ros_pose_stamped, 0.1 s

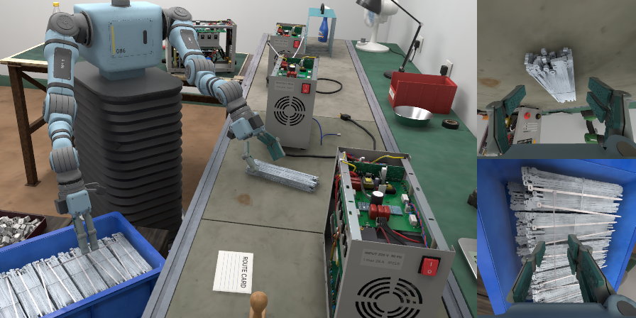R 544 -374 143, 30 3 -95, 95 4 30, 40. L 685 125 312, 64 16 -75, -22 97 1, 104. Camera 1561 -694 908, -70 57 -44, 61 79 5
right_pose: {position: {x: 0.5442, y: -0.3739, z: 0.1428}, orientation: {x: 0.685, y: 0.713, z: 0.115, w: 0.097}}
right_gripper: {position: 0.0400}
left_pose: {position: {x: 0.6853, y: 0.1254, z: 0.3118}, orientation: {x: -0.102, y: 0.931, z: 0.046, w: 0.348}}
left_gripper: {position: 0.1045}

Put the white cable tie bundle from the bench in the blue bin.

right_pose: {position: {x: 0.5466, y: -0.3745, z: 0.1690}, orientation: {x: 0.683, y: 0.714, z: 0.126, w: 0.089}}
left_pose: {position: {x: 0.6882, y: 0.1266, z: 0.2998}, orientation: {x: -0.103, y: 0.929, z: 0.046, w: 0.352}}
